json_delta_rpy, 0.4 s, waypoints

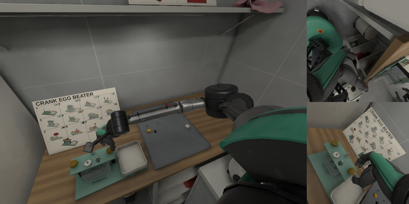R 453 -67 1026, 0 0 -100, 94 33 0, 38, tips 14 20 124, 24 73 125, 6 73 125, -10 40 66, -21 39 59. L 275 231 835, 37 -91 18, -12 15 98, 96, tips 15 12 123, 21 -106 124, 4 -106 125, -13 -107 122, -28 -104 102. Base. Head -34 36. Camera 74 -50 1502, 67 -45 -59, -56 -83 0

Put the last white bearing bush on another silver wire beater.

{"right": {"position": {"x": -10.7, "y": -150.2, "z": -28.6}, "rotation": {"roll": -0.2, "pitch": 0.1, "yaw": -14.7}, "thumb": {"thumb_x": 0.2, "thumb_y": 0.4, "thumb_z": 0.3}, "index": {"index_x": -0.1, "index_y": -0.2, "index_z": 0.4}, "middle": {"middle_x": 0.0, "middle_y": 0.2, "middle_z": 0.0}, "ring": {"ring_x": 0.0, "ring_y": 0.0, "ring_z": 0.4}, "little": {"little_x": 0.1, "little_y": 0.0, "little_z": 0.4}}, "left": {"position": {"x": 0.0, "y": 0.3, "z": -0.1}}, "base": {"forward": 0.0, "left": 0.1, "turn_left": 0.0}}
